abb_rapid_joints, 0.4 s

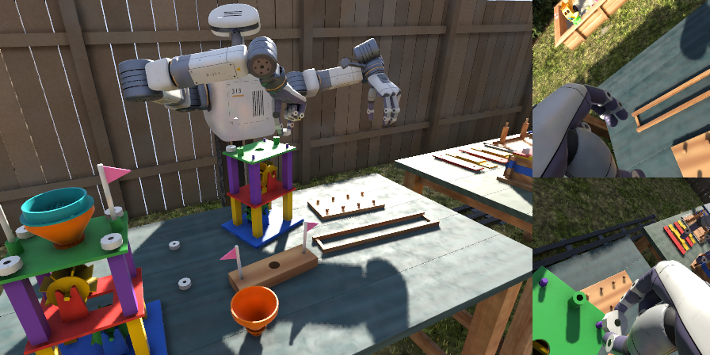R joints 106 29 -90 89 135 -76 -57, 477 -14 310, 0 0 -100, -44 90 0, 14, tips 15 25 125, 15 63 126, 6 45 62, -10 42 56, -22 41 51. L joints 124 77 -102 124 81 -78 48, 479 321 302, 0 0 -100, -100 0 0, 60, tips 15 -9 124, 24 -84 125, 6 -84 125, -10 -40 66, -22 -40 59. Torso joints 590. Base. Camera 1243 -389 529, -85 34 -40, 39 92 -4
T_ROB_R: MoveAbsJ [106.3,28.6,-90.4,88.6,134.8,-76.3,-56.8], vmax, fine, tool0;
T_ROB_R: g_MoveTo 13.7;
T_ROB_R: Set_thumb [15.1,25.3,124.5];
T_ROB_R: Set_index [15.2,62.7,125.6];
T_ROB_R: Set_middle [6.5,45.3,62.4];
T_ROB_R: Set_ring [-9.7,42.3,56.0];
T_ROB_R: Set_little [-21.6,41.1,51.2];
T_ROB_L: MoveAbsJ [123.5,77.0,-102.1,123.5,80.6,-77.6,47.8], vmax, fine, tool0;
T_ROB_L: g_MoveTo 60.0;
T_ROB_L: Set_thumb [14.9,-9.2,124.4];
T_ROB_L: Set_index [23.9,-84.2,125.5];
T_ROB_L: Set_middle [6.1,-84.3,125.3];
T_ROB_L: Set_ring [-9.6,-40.2,65.6];
T_ROB_L: Set_little [-21.6,-39.5,59.0];
Set_torso [590.2];
Set_base [0.0,0.0,0.0];

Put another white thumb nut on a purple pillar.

T_ROB_R: MoveAbsJ [104.9,28.0,-90.5,88.9,134.0,-76.1,-58.1], vmax, fine, tool0;
T_ROB_R: g_MoveTo 0.0;
T_ROB_R: Set_thumb [16.1,42.0,120.5];
T_ROB_R: Set_index [17.3,47.7,120.7];
T_ROB_R: Set_middle [6.4,45.3,62.3];
T_ROB_R: Set_ring [-9.8,42.1,56.3];
T_ROB_R: Set_little [-21.1,40.6,51.9];
T_ROB_L: MoveAbsJ [123.5,77.0,-102.2,123.5,80.6,-77.6,47.8], vmax, fine, tool0;
T_ROB_L: g_MoveTo 59.9;
T_ROB_L: Set_thumb [14.8,-9.1,124.4];
T_ROB_L: Set_index [23.8,-84.8,125.5];
T_ROB_L: Set_middle [6.1,-84.6,125.4];
T_ROB_L: Set_ring [-9.6,-40.3,64.8];
T_ROB_L: Set_little [-21.4,-39.5,59.1];
Set_base [0.1,0.1,0.0];
